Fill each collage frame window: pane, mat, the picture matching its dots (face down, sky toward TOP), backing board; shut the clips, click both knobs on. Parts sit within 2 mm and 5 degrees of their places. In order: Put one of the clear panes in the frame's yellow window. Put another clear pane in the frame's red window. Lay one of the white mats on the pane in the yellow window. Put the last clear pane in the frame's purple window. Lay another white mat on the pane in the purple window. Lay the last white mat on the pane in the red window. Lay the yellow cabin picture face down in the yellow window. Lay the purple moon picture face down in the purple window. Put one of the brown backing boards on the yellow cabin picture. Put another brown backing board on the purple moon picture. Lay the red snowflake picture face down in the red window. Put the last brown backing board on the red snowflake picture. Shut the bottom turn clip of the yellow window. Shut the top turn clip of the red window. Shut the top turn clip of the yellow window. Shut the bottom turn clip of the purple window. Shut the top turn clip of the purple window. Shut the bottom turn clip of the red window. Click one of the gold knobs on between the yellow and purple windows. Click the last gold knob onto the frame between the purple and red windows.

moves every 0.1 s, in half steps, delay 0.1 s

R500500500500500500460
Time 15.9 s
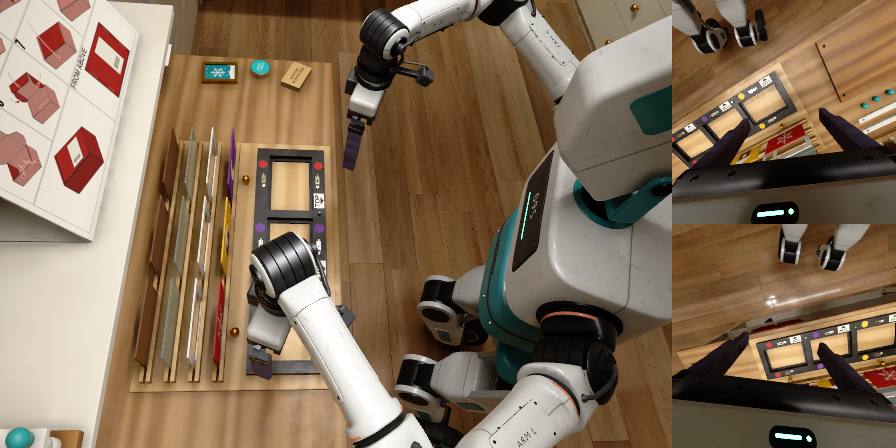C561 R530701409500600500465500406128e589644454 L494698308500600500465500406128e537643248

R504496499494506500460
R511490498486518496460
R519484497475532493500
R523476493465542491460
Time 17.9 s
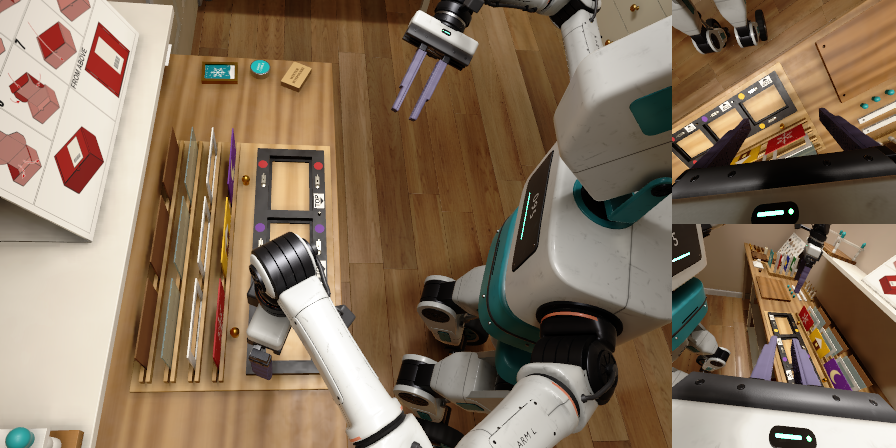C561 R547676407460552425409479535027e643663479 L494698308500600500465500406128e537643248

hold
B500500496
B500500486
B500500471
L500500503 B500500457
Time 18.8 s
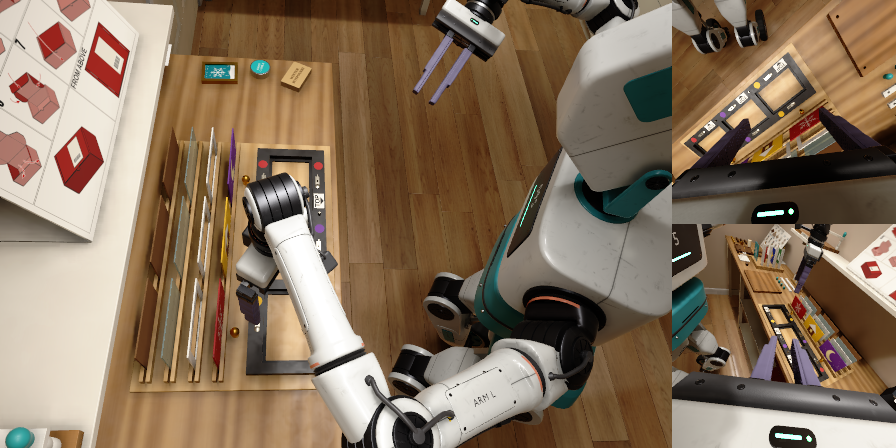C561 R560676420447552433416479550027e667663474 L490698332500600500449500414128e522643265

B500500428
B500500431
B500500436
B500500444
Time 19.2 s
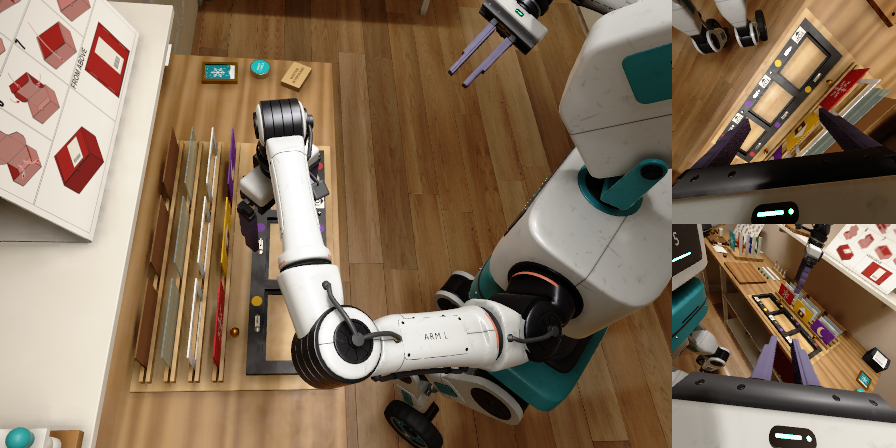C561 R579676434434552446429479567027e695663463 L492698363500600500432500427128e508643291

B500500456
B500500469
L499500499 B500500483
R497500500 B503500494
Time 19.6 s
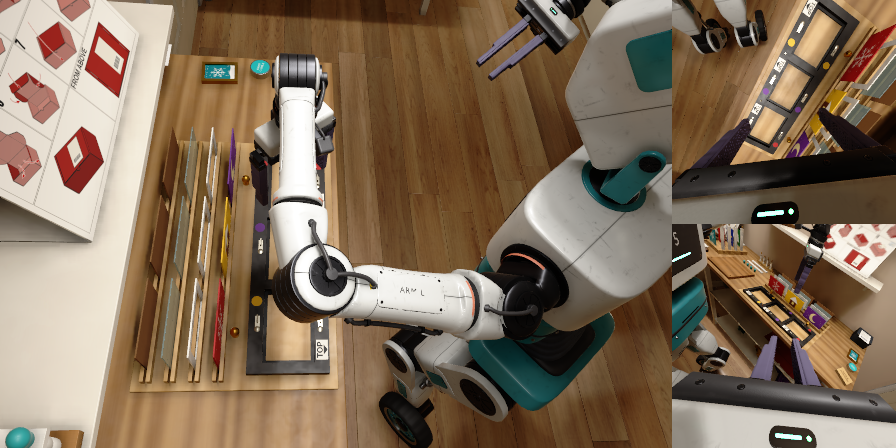C561 R592676440427552455439479576027e712663453 L496698382500600500422500437128e503643308

L499500496 B513500500
R497500500 B527500501
B541500501
B551500501
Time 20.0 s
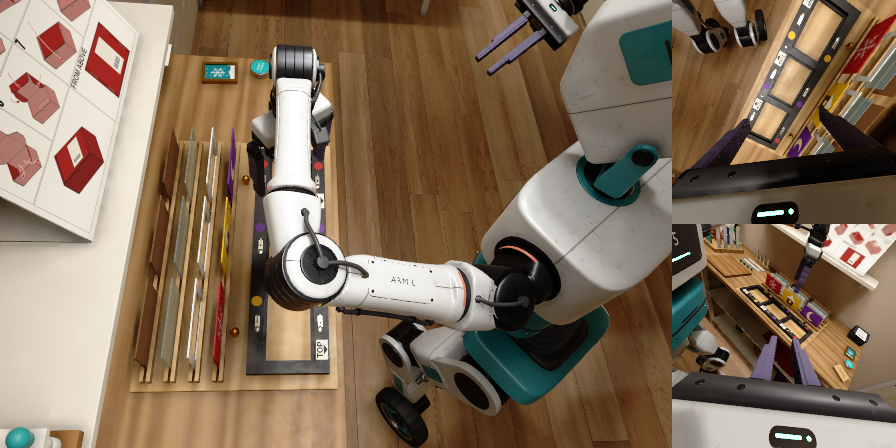C561 R590676444426552456439479577027e709663457 L493698387500600500422500438128e499643313

B557500501
B557500500
B553500500
B544500500
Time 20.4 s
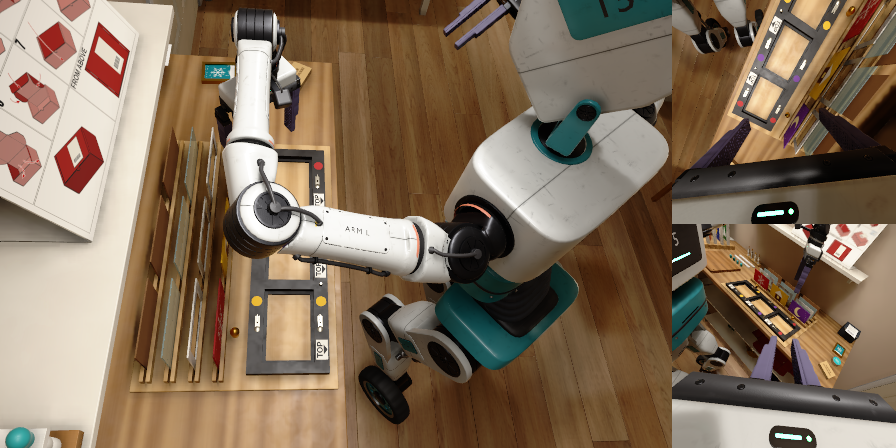C561 R574676463427552456439479576027e694663475 L478698406500600500422500438128e484643332

L501498499 B532500501
R501498499500500500500 B517500500
B504500502
B498500509
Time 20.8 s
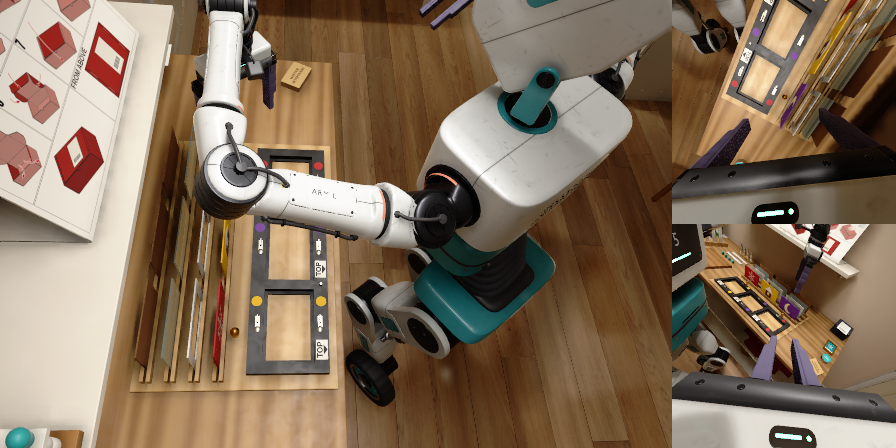C561 R565676475427552455439479576027e684663487 L469698418500600500422500438128e475643343

B498500520
B500500530
R497502500 L497502500 B500500540
B500500549
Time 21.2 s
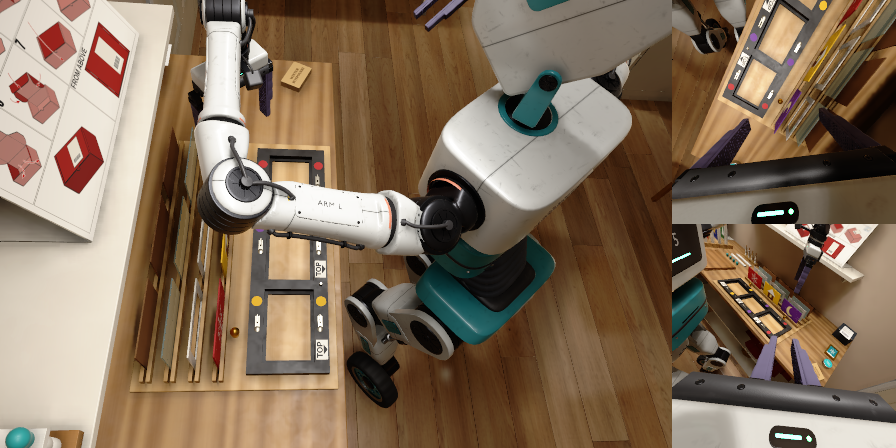C561 R560676472429552452435479573027e678663491 L467698409500600500425500433128e477643336

L500500497 B501500557
R499500499 B501500563
R497500500 L499500499 B500500569
B500500574
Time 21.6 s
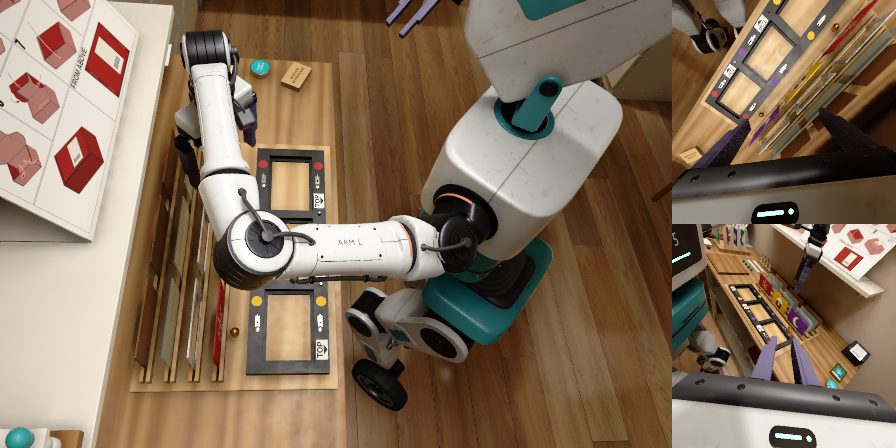C561 R544676464439552440423479561027e658663502 L463698386500600500438500422128e485643315

B500500577
B500500578
B500500579
B500500578
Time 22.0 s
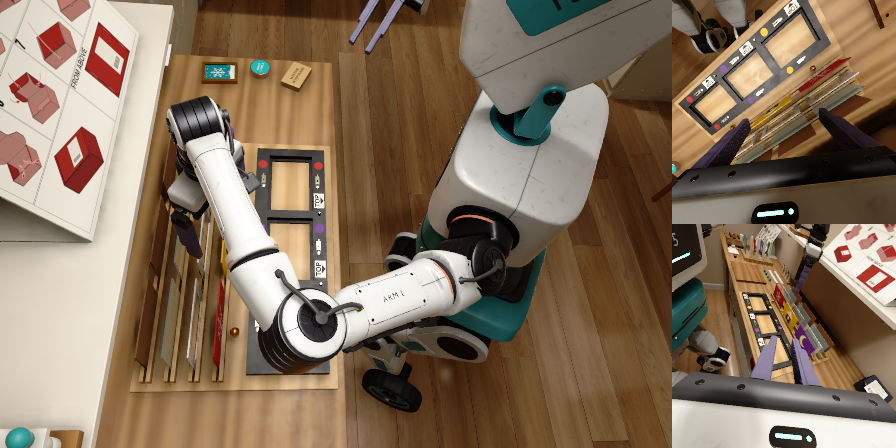C561 R525676448454552428411479542027e627663511 L464698353500600500457500410128e503643289

B500500576
B500500572
B500500567
B500500560
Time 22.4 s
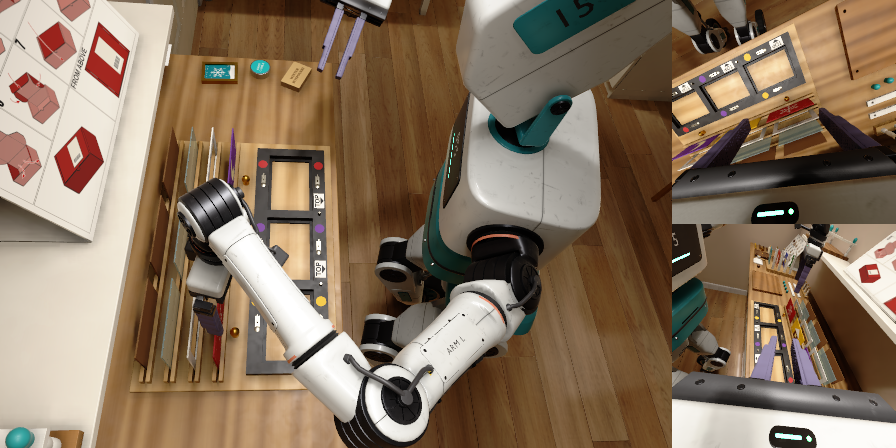C561 R510676428472552419404479520027e594663513 L473698322500600500479500402128e525643269

B500500553
B500500545
L500500503 B500500536
R501500501 B500500526
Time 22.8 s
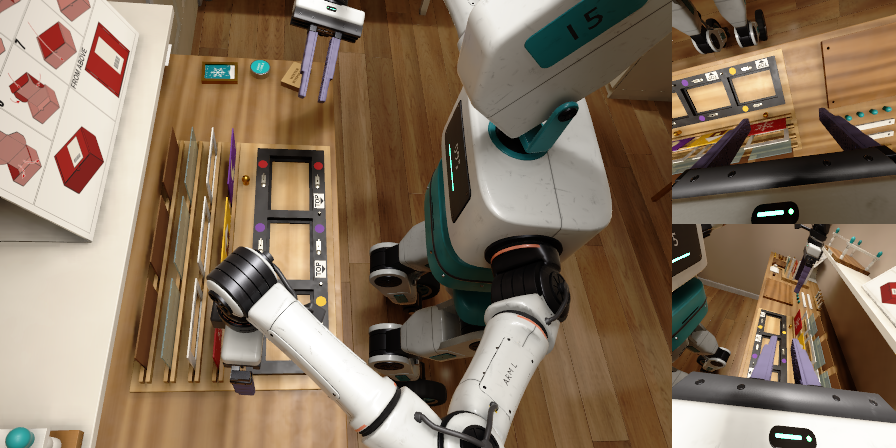C561 R503676412486552416402479504027e571663510 L484698301500600500496500400128e544643257

B500500515
R500500503 L499500501 B502500506
R500500503 B511500501
B524500499
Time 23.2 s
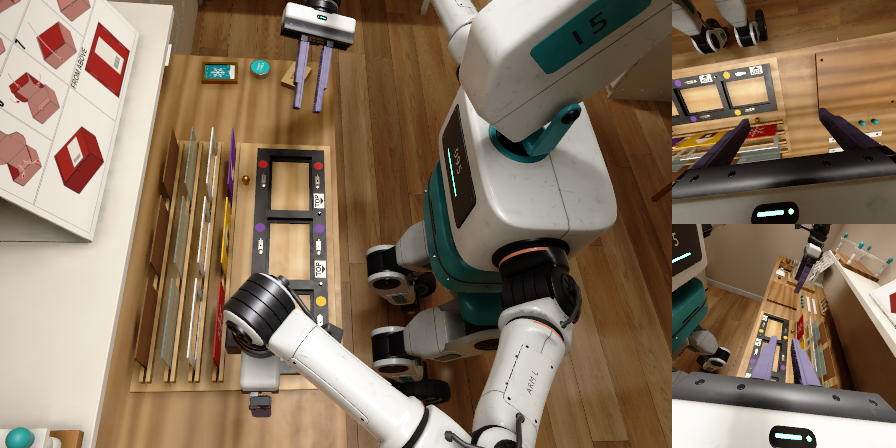C561 R501676406490552415402479499027e564663508 L488698295500600500501500400128e550643254

B532500500
B529500501
B516500501
hold
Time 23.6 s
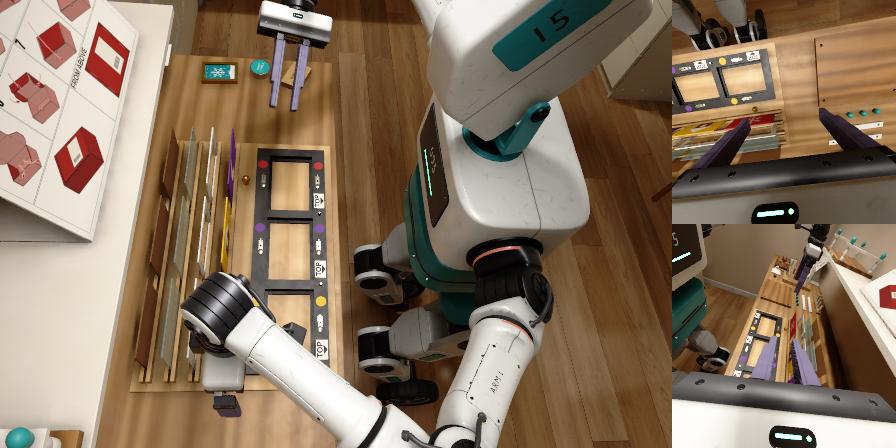C561 R489677406490552415402479499027e553663508 L475698295500600500501500400128e538643254

hold
B494500499
B489500497
hold
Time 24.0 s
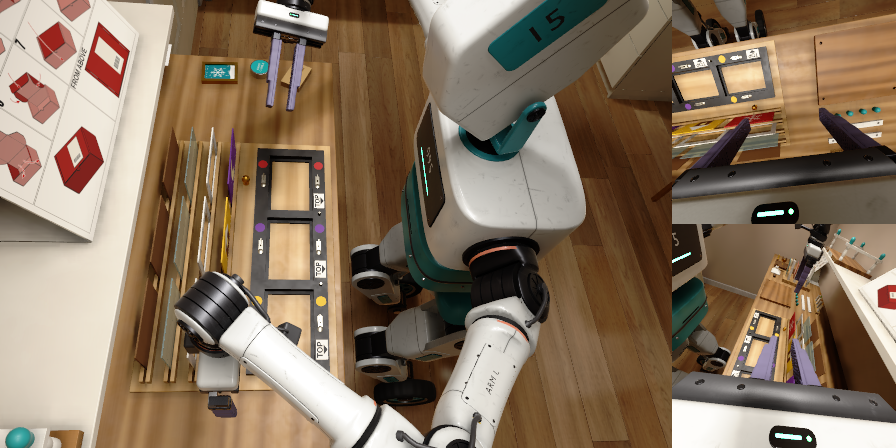C561 R489676406490552415402479499027e553663508 L475698295500600500501500400128e538643254

hold
hold
hold
hold
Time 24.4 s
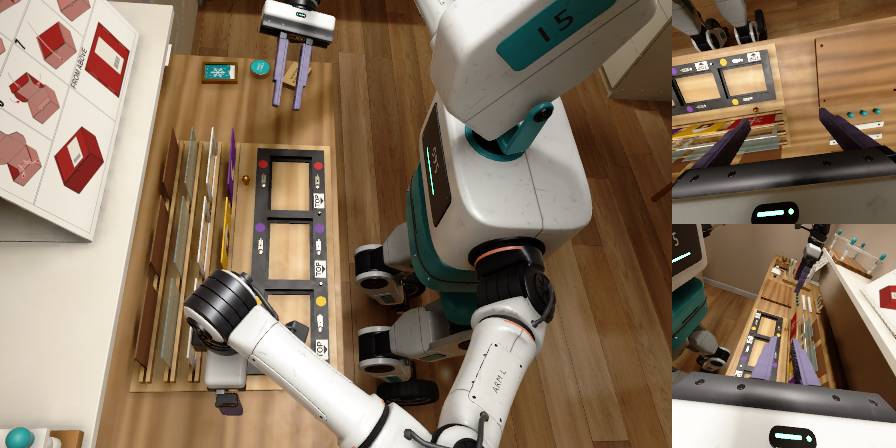C561 R491676407490552415402479499027e556663508 L477698295500600500501500400128e539643255

hold
hold
hold
hold
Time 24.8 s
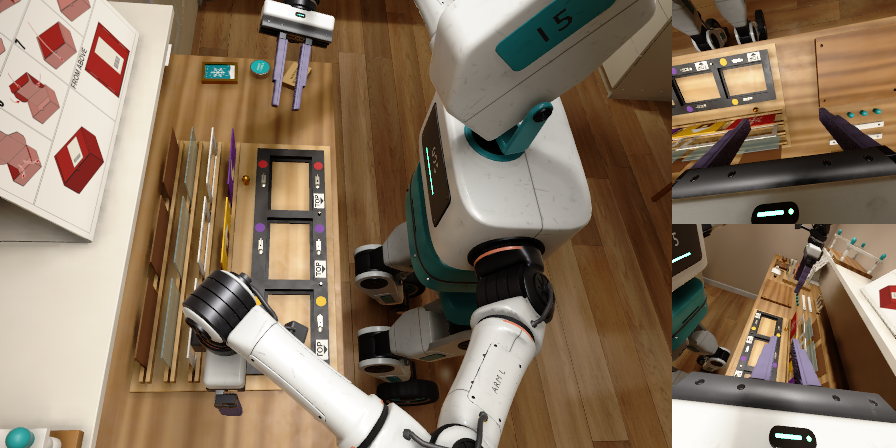C561 R491676407490552415402479499027e555663508 L477698295500600500501500400128e539643255

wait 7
B497500500
B495500500
B494500500
hold
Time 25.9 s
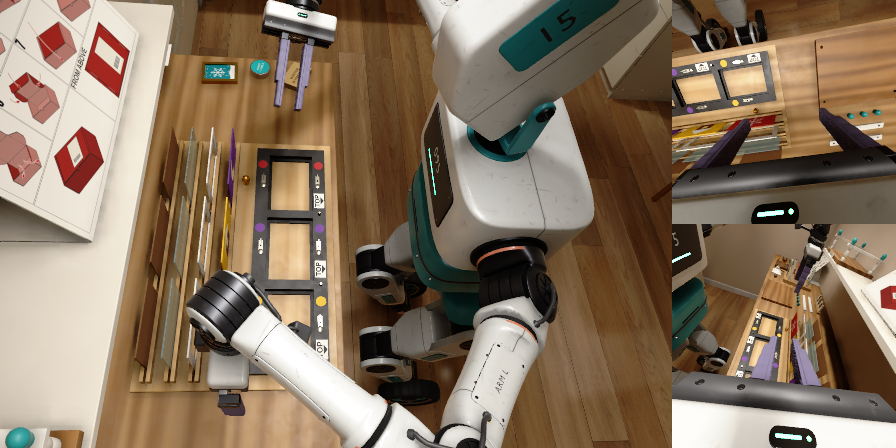C561 R493676407490552415402479499027e556663508 L479698295500600500501500400128e540643255

R500504500 L500504500 B502500500
R497516500e500516500 L499516499e500516500
R497532500e499532499 L497532500e499532501
R500544500e500542500 L500544500e500542500
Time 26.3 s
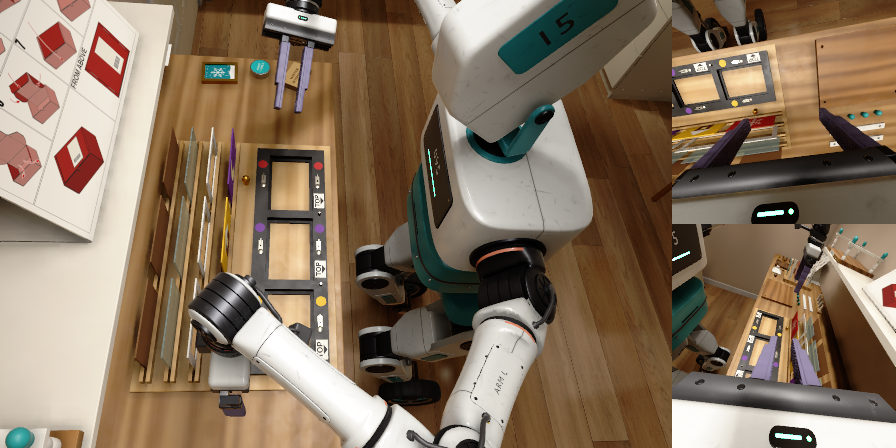C561 R492679407490552415402479499027e557664508 L478701295500600500501500400128e540644254

R503550500e503544500 L501550501e500546497
R500548500e501544501 L500548500e500544497
R500540500e500538500 L500540500e500538500
R500536500e500536500 L500536500e501536501
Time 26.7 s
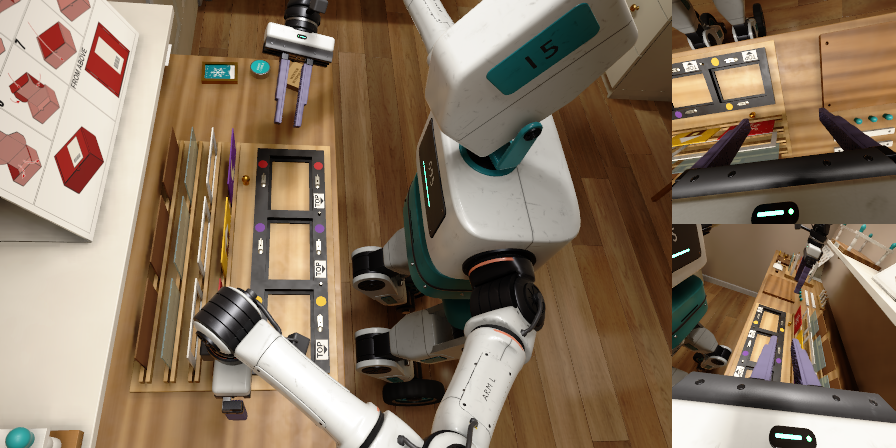C561 R493689407490552415402479499027e557674508 L478711295500600500501500400128e540654254

R500540500e500542500 L500540500e500542500
R500542500e500542500 L500540500e500542500
R500540500e500542500 L500540500e500540500
R500530500e499538499 L500530500e500536503
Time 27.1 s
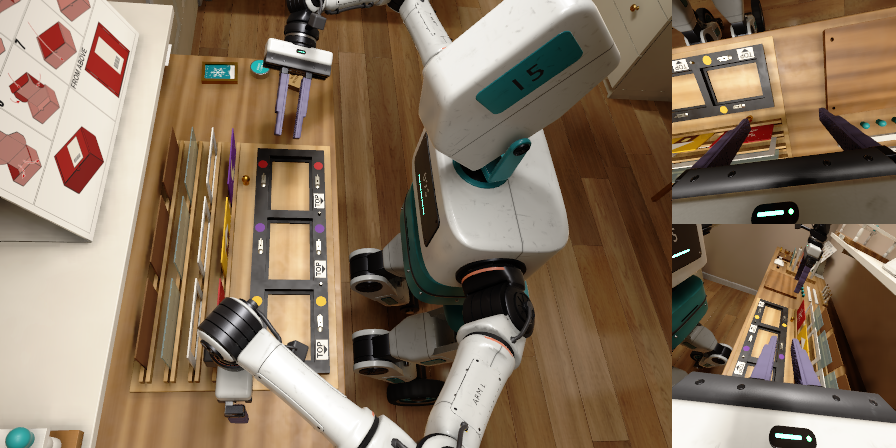C561 R493698407490552415402479499027e557683508 L479720295500600500501500400128e540663254

R500518500e497526500 L500518500e500526503
hold
hold
L500500500
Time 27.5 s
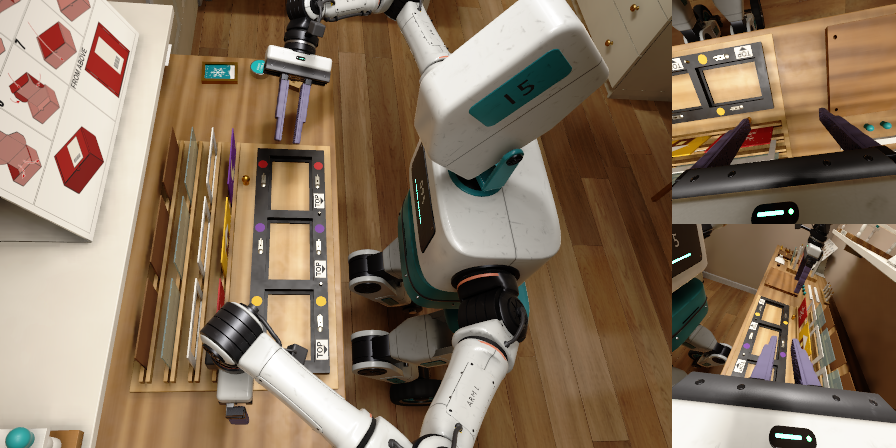C561 R493701407490552415402479499027e556688508 L479723295500600500501500400128e540668255

hold
hold
B502500501
B504500502
B504500503
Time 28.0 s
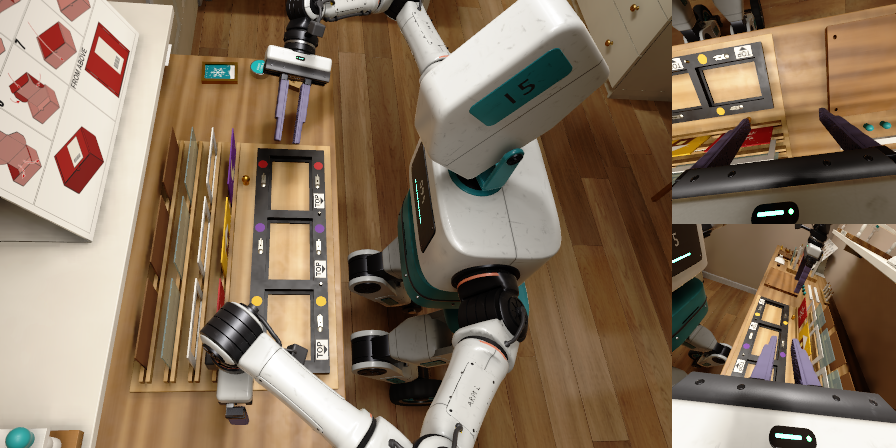C561 R492701407490552415402479499027e556688508 L478723295500600500501500400128e540668255

hold
hold
hold
hold
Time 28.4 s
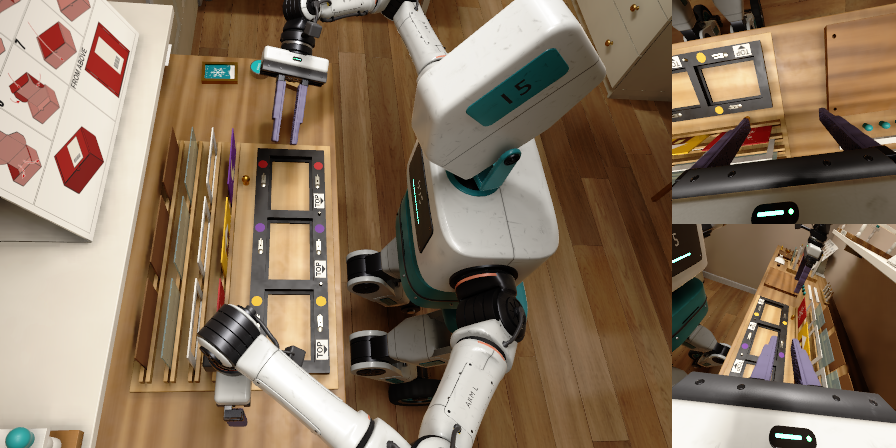C561 R491701406490552415402479499027e554688508 L478723295500600500501500400128e540668254

R480510499 L497500505504494496460
R458520497500500497500 L495500512510486494460
R432530496500500494500 L493502519515478490460
R418536495500500494500 L493500525518474487460
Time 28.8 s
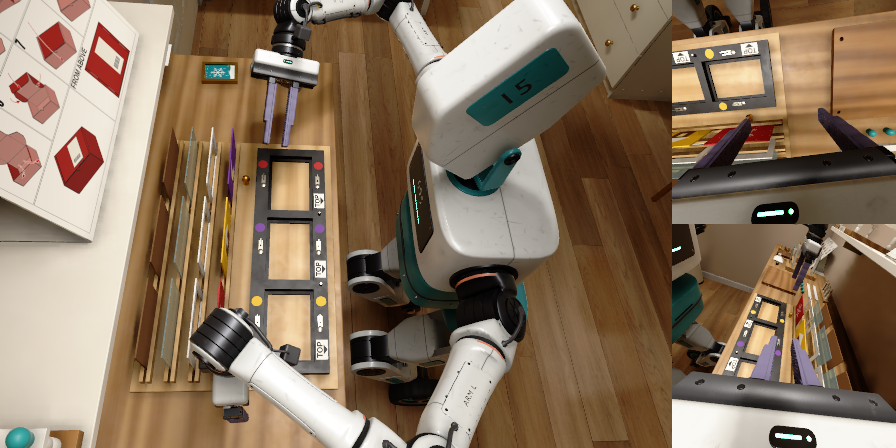C561 R485704406491552415402481498027e551688507 L477723297503600505509505400113e539668255

R411542496500500494500 L490500528518472487460
R408542496500500494500 L490500528519472488460
R407540494502500493500e431502452 L490500528521472487463
R408540496501502492500e431500446 L488500526521470487500
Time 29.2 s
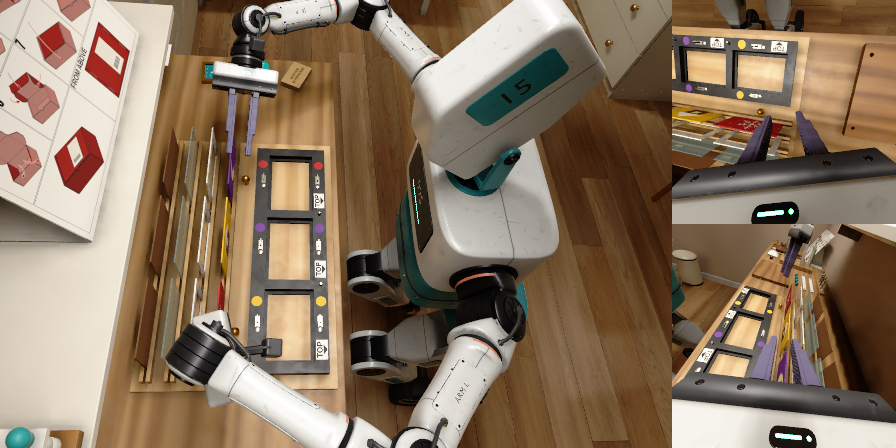C561 R465713405495552415401486497027e536689499 L475723302510597521530517406034e535670257

R411536496501502489500 L487500528521470487500
R417532496501502486500 L490498528519472486500
R429524496501502489500 L488498526519472486500
R445518498501502492500 L487498528521470487500
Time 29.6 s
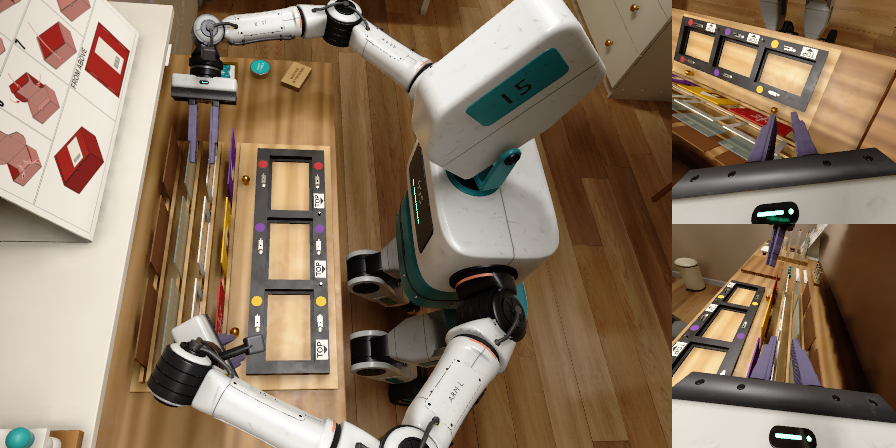C561 R447720404500553415400495497027e521690485 L473723309514592538552525419026e533672258

R462512499502502493500 L487498528521470487500
R477508499 L488498526521472487500
R489504499501500499500 L486496526521472487500e503508495
L486496526521472487500
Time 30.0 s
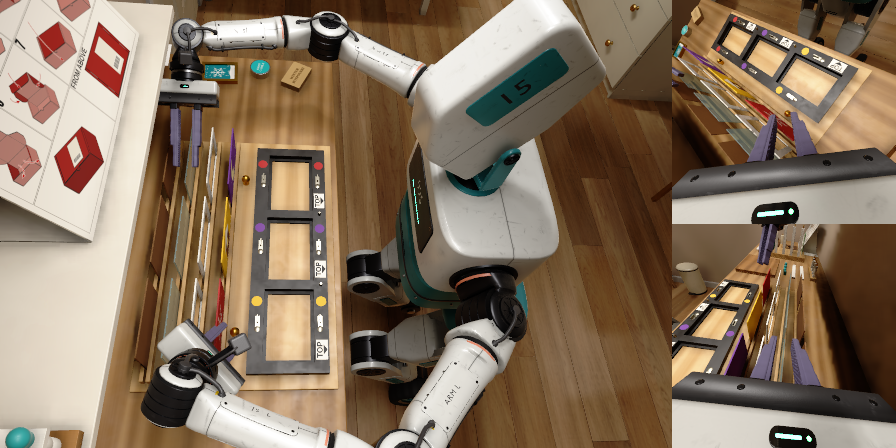C561 R440723404502553415400500498027e513692474 L470722314513583554571530437026e532676257

L486496526521470487500
L486498526521470487500
L486498526519472486500
L483496526519472486500
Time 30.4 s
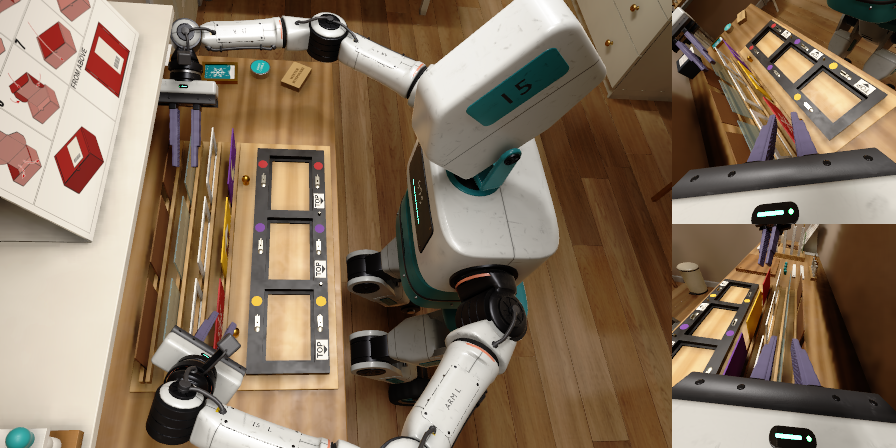C561 R440723404502553415400500498027e512691473 L467721320507573568586530459026e534678255

L481496524521470487500
L479496524521470487500
L471498528519472483500
L458502531518474481500
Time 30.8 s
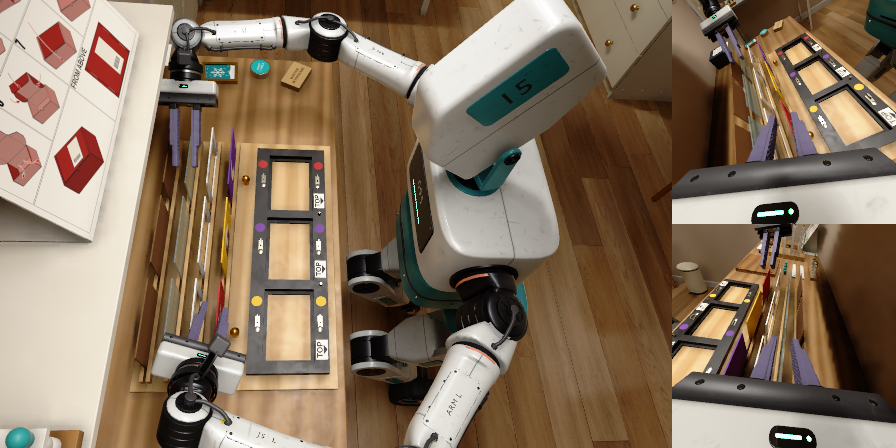C561 R440723404502553416400500498027e512691473 L462721326499561579596524483026e536682253

L438506533516478478500
L426506534511482477500e439504554
L430508530506488479500e438500563
L443506523502494485500
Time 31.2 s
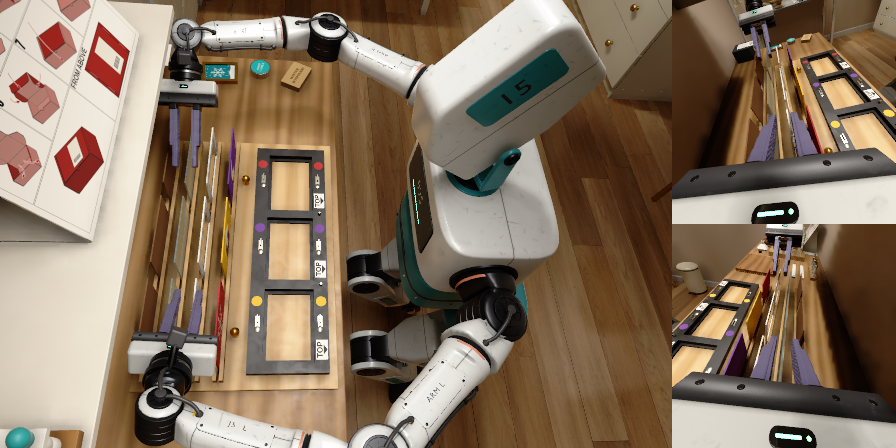C561 R439723404502553416400500498027e512692474 L449722333496553584600508500026e527684260

L459506515502496490500
R500500500 L474504507500498494500
L487500503
hold
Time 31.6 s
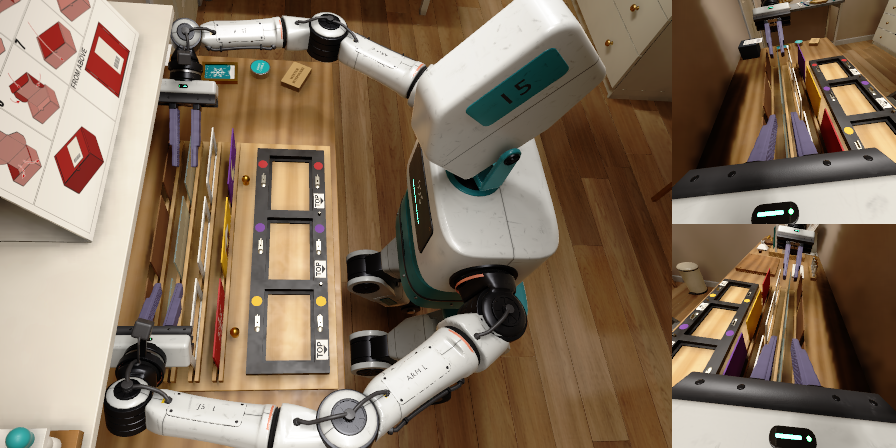C561 R439723404502553416400500498027e512691474 L441723336498553585600500502026e517686271

L500500500500500500500
hold
hold
R500516500 L500516500
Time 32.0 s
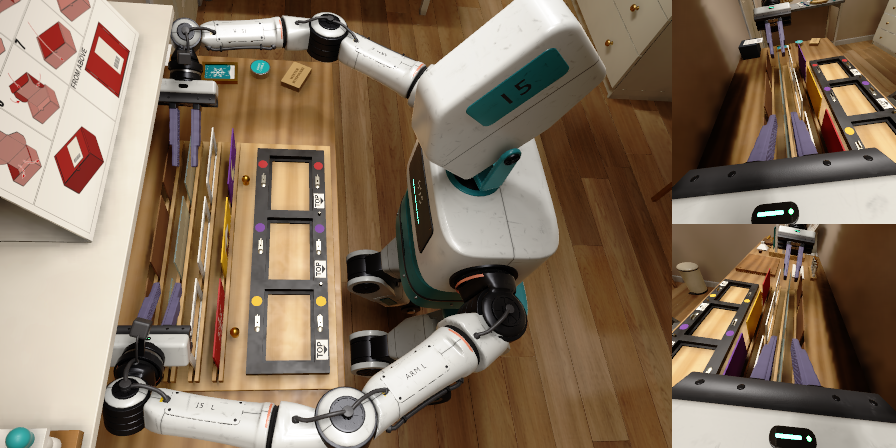C561 R440723404502553415400500498027e512691473 L441723336498553585600500502026e517686272

R499532501 L501532499
R499536501499502499500 L500538497
R500530500 L499530499
R500518500 L500518500
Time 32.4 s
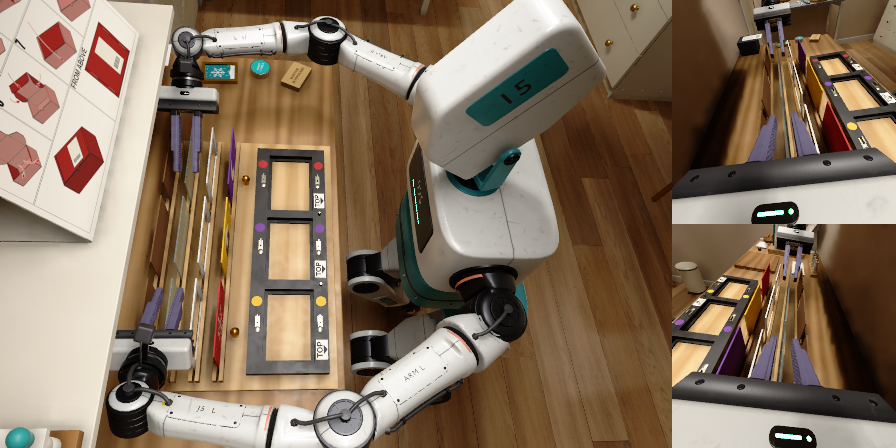C561 R439729404502553415400500498027e512694474 L441729336498553585600500502026e517688271

hold
hold
R500500500500500500473 L500500500499500499474
hold
L500500500
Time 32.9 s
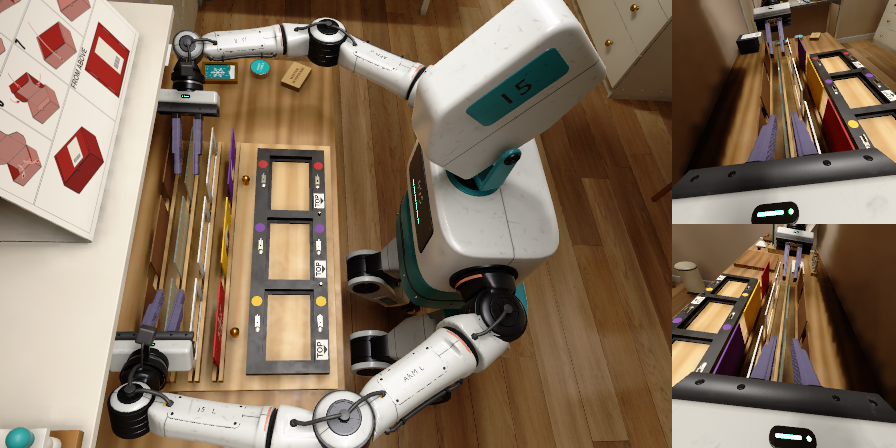C561 R439730404501553415400500498027e512695474 L441730336498553585600500502026e517689272

hold
hold
hold
R500496500 L500496500
R500480500 L500478500
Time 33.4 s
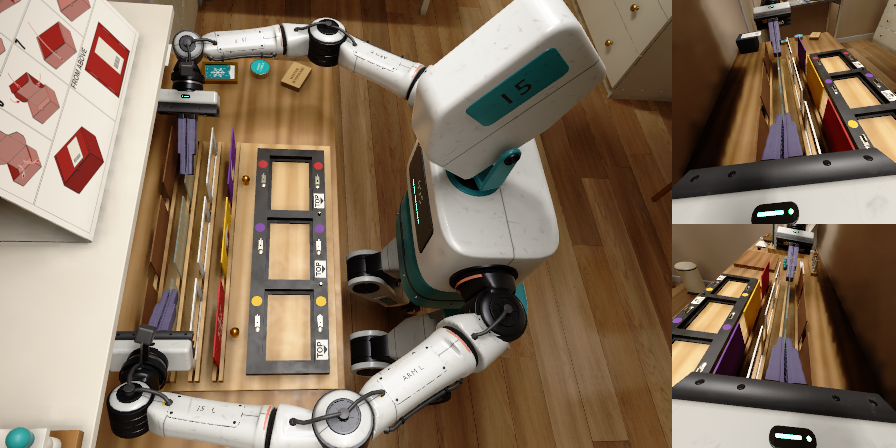C561 R439730404501553415400500498002e512695474 L441730336499553585600500502002e516689272

R500458500500500503500 L501458499501500501500
R508446501499500508500 L507446499499500508500
R515444502499500517500 L516446500499500517500
R523450501498500525500 L524450500500500527500
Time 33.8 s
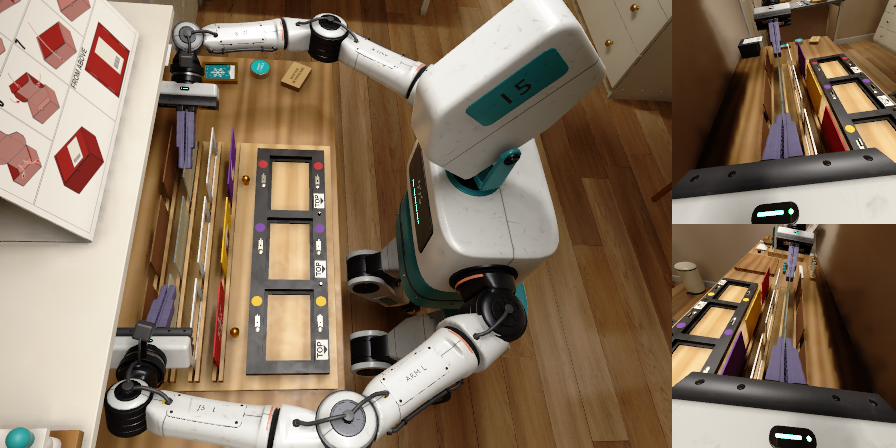C561 R440723404500553415400498498002e513692476 L441723336497553585600502502002e518686270

R530456500498500531500e547482560 L530456500501500531500e557476441
R533460501499500535500e550488560 L533458501501500534500
R534458502499498535500e552492553 L535458501499500535500
R540458500498498534500e550494547 L540458502499500535500
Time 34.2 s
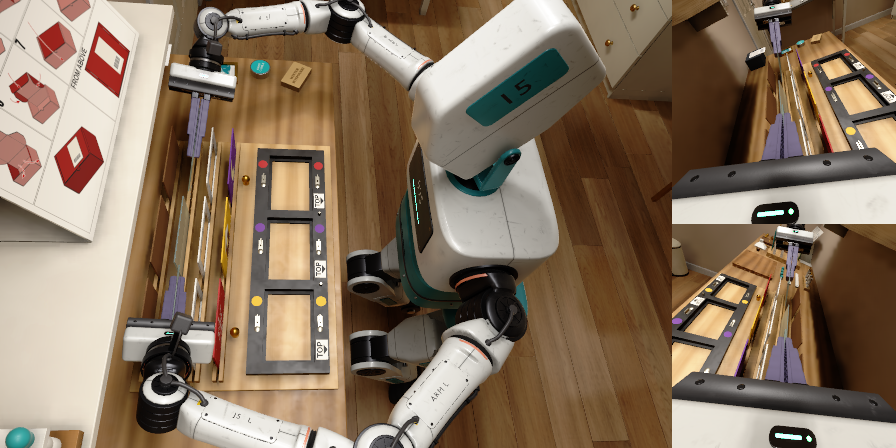C561 R446713404488551415403475499002e523689488 L447713336485551585597525502002e530681258

R548460500499500533500e555498547 L546460504499502533500
R568466499501500526500 L568468507497502524500
R588478497500500516500 L587480508498500515500
R600488495501500507500 L599488509498498507500
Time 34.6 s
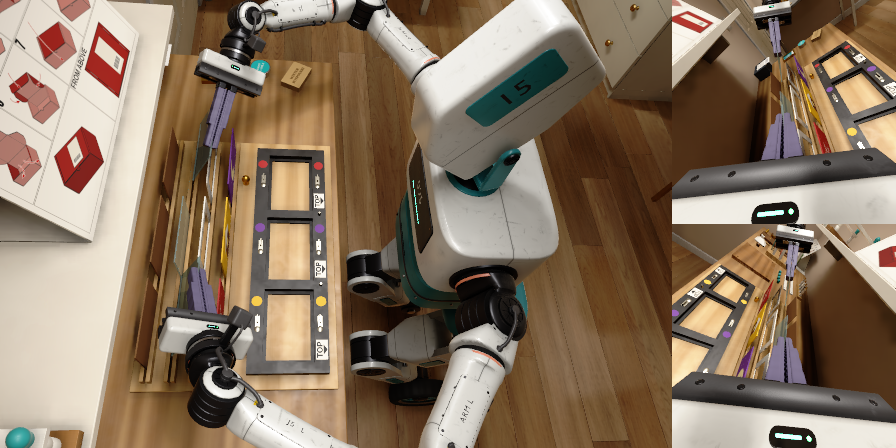C561 R457705404476547415412453499002e536688499 L458705336473547584588547502002e544681248

R601498493504500502500 L600498510
R595518493504500499500 L596518512496500498500
R588538494504500499500 L588538513496500498500
R574556496 L573556510496500498500
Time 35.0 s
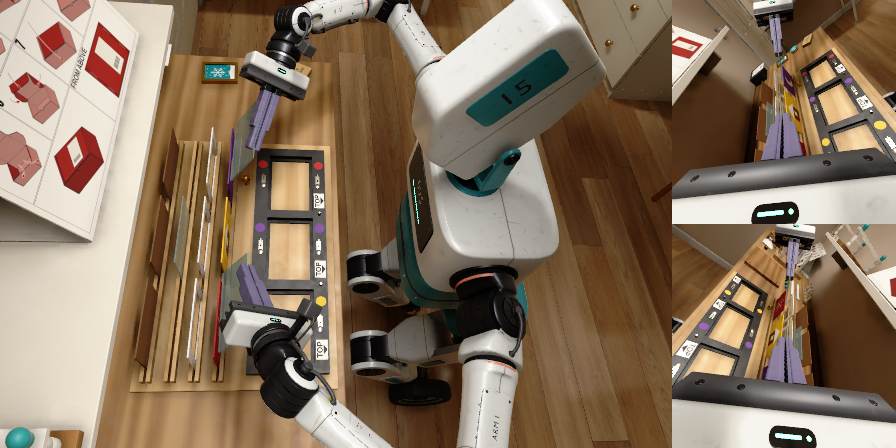C561 R478705403473548417414450499002e551689507 L479705338469548582586550503002e560685240

R560566495504500499500 L559568506496500498500
R544560496 L545560506
R534546496 L534546505497500500500
R523532499501500499500 L522532504
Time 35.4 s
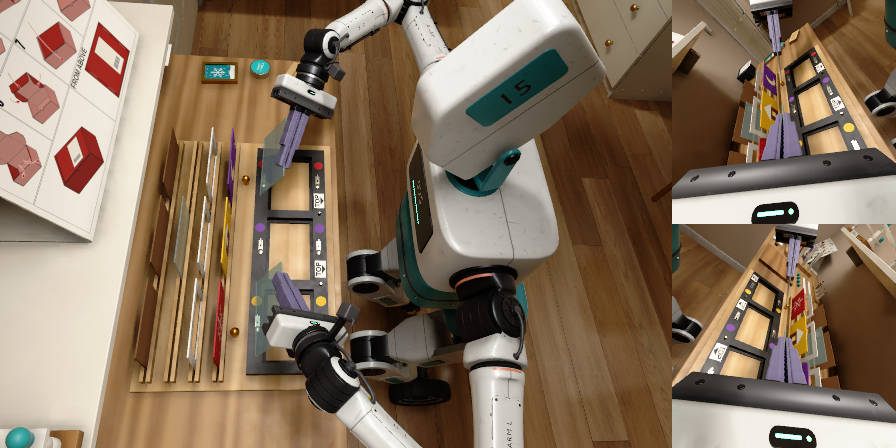C561 R491717402472550418414450499002e562693510 L493717340469550581587550503002e571692237

R514520501 L513520502499500499500
R506510500 L507510499
hold
R500500500 L500500500
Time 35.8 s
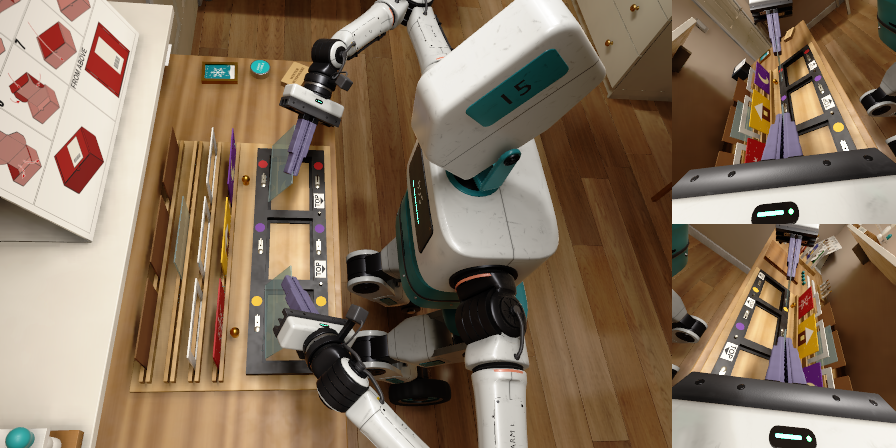C561 R495722402473550418413450498002e565694511 L496722340469551580587550502002e574693237

hold
R500502500 L500502500
R506516500501500501500 L504516499499500501500
R510532499 L510530499
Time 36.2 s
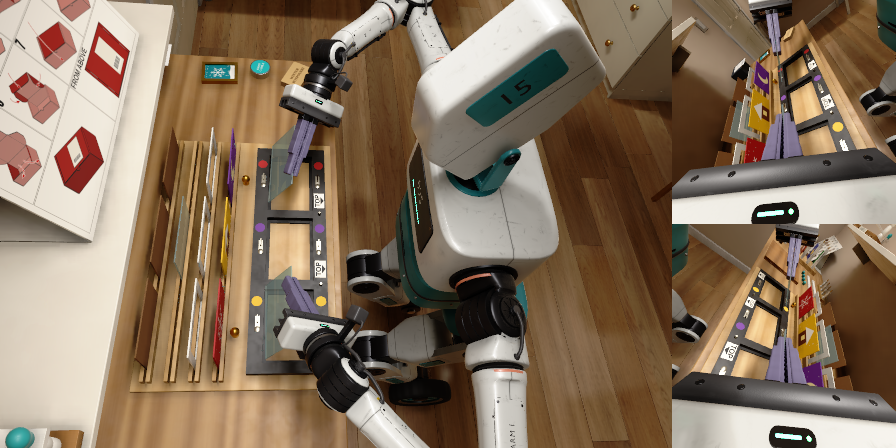C561 R495723402473550418413450498002e565694511 L496723340469551580587550502002e574693237

R510532499 L510532499
R507526499 L507526502
R501516499 L501514504
R495506497 L496506504503502500500
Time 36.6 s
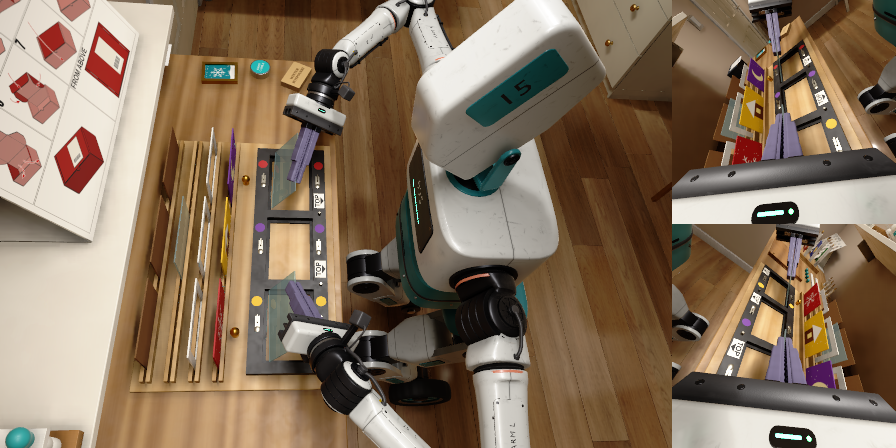C561 R497729401472551418413450498002e567695511 L498729341469551580587550502002e576695237

R493508501494496500500 L493508498506504500500
R493512507492494499500 L492514491508506501500
R491512508493496501500 L493512493507504499500
R491508505496498501524 L493508495503502500524
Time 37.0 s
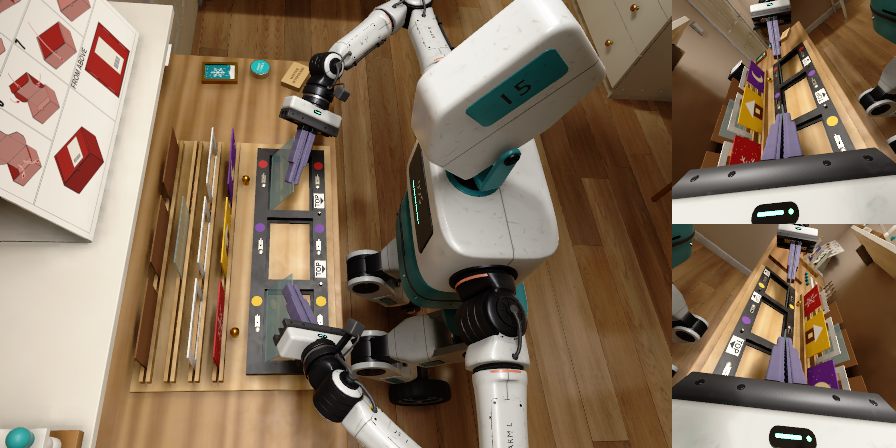C561 R495731402475547416414450498002e566696511 L497731340472547584587550501002e575695237

L496502498501500501500
L499500499
hold
hold
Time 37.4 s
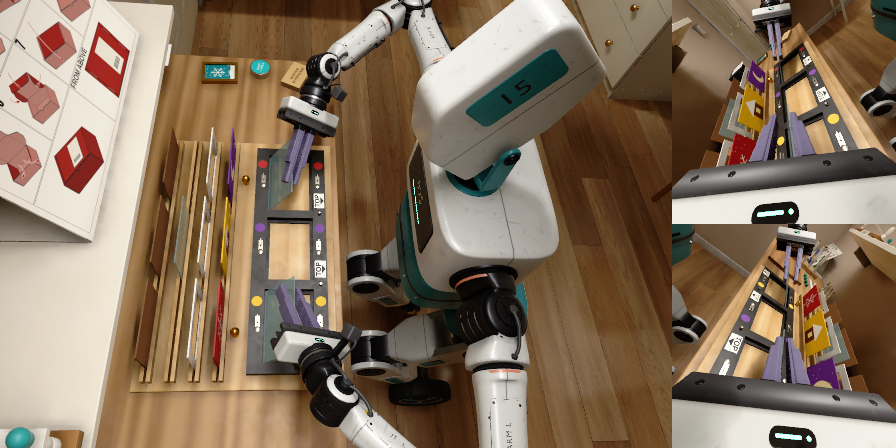C561 R494732402475546415414450498019e566696511 L496732339472546584586550502026e574695237

hold
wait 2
R513514499 L511514501
R525528502500500497500 L525528502500500497500
R528536502500500494500 L530536500500500494500
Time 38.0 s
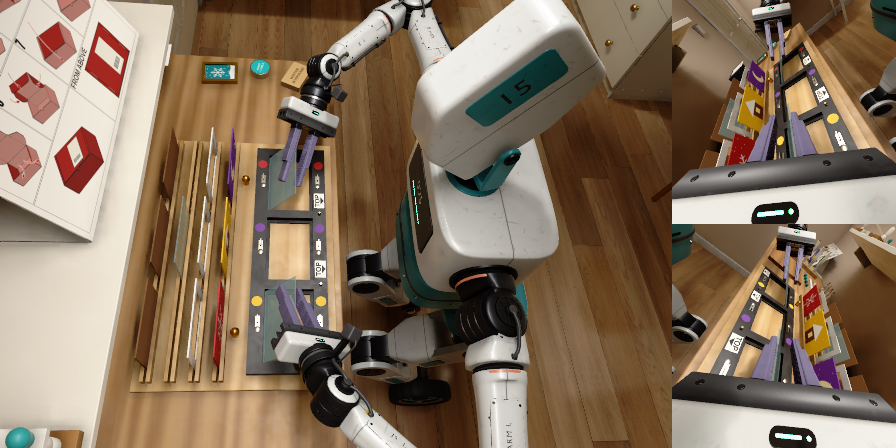C561 R495733402475546415414450498026e567696511 L497733340472546584586550502026e575695237

R525538502501500492500 L527538500501500492500
R524534500499500487500 L523534501501500489500
R521528500500500484500 L520526501500500484500
R520520501501500483500 L518518500500502482500
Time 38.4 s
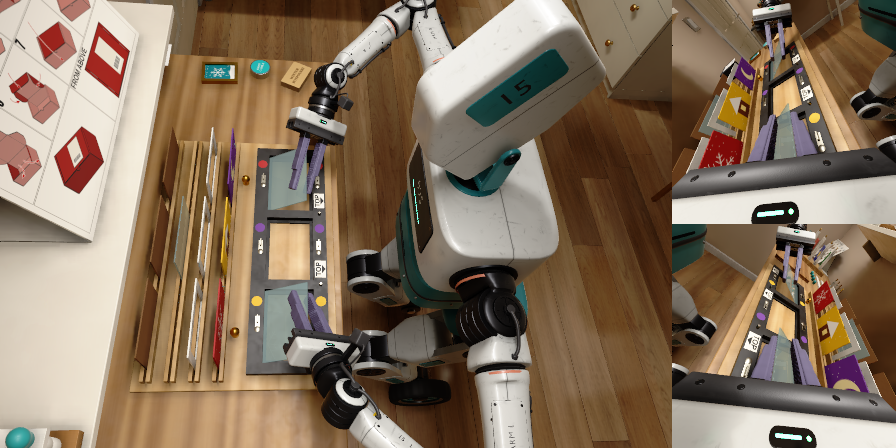C561 R501741402478547415411455498026e569697512 L503741340474547584589545502026e578697237

R517512501501500483500 L516514500500502482500
R514508501503500482500 L513508499501500483500
R510502499501500483500 L511502501500500484500
R508482501501500486500 L511486501499500487500
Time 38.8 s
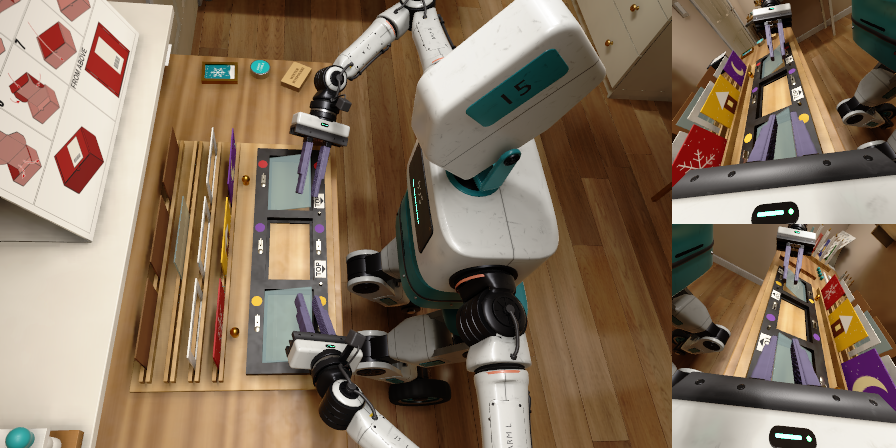C561 R505744403484550415405467498026e569697512 L506744340481550585595533502026e577697237

R503464497499500490500 L504466499501500489500
R478454482499500493500e465488494 L476452497501500492500e497496500
R450450464500500494500e429486486 L444446497499500493500e446474508
R429454453500500494500e404482473 L419452496501502492500e421458514
